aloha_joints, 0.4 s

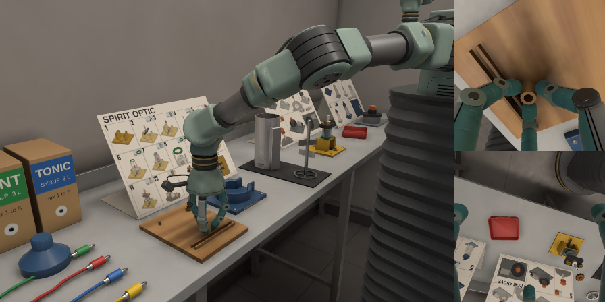R joints -18 128 21 111 -83 91 93, 394 -380 372, 0 0 -100, 0 100 0, 142, tips 0 -82 147, 71 41 147, -71 41 147. L joints 92 86 -129 71 -93 64 -23, 300 686 32, 0 0 -100, 97 24 0, 19, tips 0 17 147, 16 -9 147, -15 -9 147. Torso joints 477. Base. Camera -298 1084 458, 75 -58 -32, -61 -79 -1
[1.600, 1.500, -2.260, 1.234, -1.623, 1.118, -0.407, 0.14, 0.000, 0.017, 0.147, 0.016, -0.009, 0.147, -0.015, -0.009, 0.147, -0.317, 2.237, 0.368, 1.932, -1.455, 1.596, 1.620, 1.00, 0.000, -0.082, 0.147, 0.071, 0.041, 0.147, -0.071, 0.041, 0.147, 0.477, 0.000, 0.000, 0.000]

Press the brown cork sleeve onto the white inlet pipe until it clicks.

[1.600, 1.499, -2.260, 1.234, -1.623, 1.117, -0.407, 0.00, 0.000, 0.006, 0.143, 0.004, -0.003, 0.141, -0.003, -0.002, 0.141, -0.318, 2.237, 0.368, 1.932, -1.455, 1.596, 1.620, 1.00, 0.000, -0.082, 0.147, 0.071, 0.041, 0.147, -0.071, 0.041, 0.147, 0.477, 0.000, 0.000, 0.000]
